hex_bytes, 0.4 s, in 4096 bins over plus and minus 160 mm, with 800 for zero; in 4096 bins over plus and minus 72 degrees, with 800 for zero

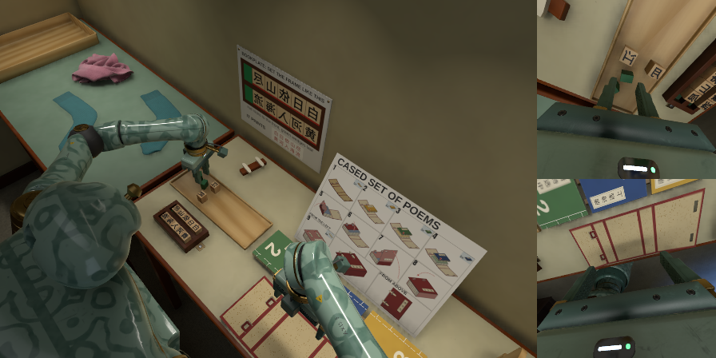R 69 779 290, -1 100 -1, 68 0 -73, 110. L -211 931 794, 0 100 -1, -48 -1 -88, 34. Base. Camera 994, 1 77 64, 100 -1 0

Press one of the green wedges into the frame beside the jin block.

8008008008008008000007DD8028937FD8017D4B12800800800
